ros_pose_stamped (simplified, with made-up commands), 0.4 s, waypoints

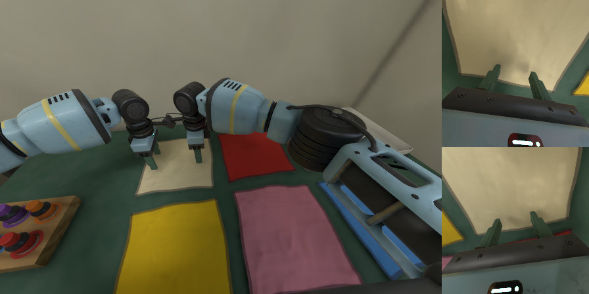R 592 40 43, 0 1 -100, 100 3 0, 61. L 585 195 33, -1 0 -100, -100 -5 1, 61. Base. Head -5 45. Camera 218 -7 440, 70 -6 -71, -9 -100 0
right_pose: {position: {x: 0.5924, y: 0.0397, z: 0.0430}, orientation: {x: -0.697, y: -0.717, z: -0.003, w: 0.003}}
right_gripper: {position: 0.0608}
left_pose: {position: {x: 0.5850, y: 0.1946, z: 0.0330}, orientation: {x: 0.724, y: -0.690, z: -0.003, w: 0.003}}
left_gripper: {position: 0.0609}
base: {forward: 0.0000, left: 0.0000, turn_left: 0.000}
head: {pan: -0.089, tilt: 0.785}

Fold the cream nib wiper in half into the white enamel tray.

right_pose: {position: {x: 0.5934, y: 0.0413, z: 0.0238}, orientation: {x: -0.701, y: -0.714, z: -0.004, w: 0.003}}
left_pose: {position: {x: 0.5867, y: 0.1966, z: 0.0131}, orientation: {x: 0.721, y: -0.693, z: -0.002, w: 0.002}}
base: {forward: 0.0000, left: 0.0001, turn_left: 0.000}
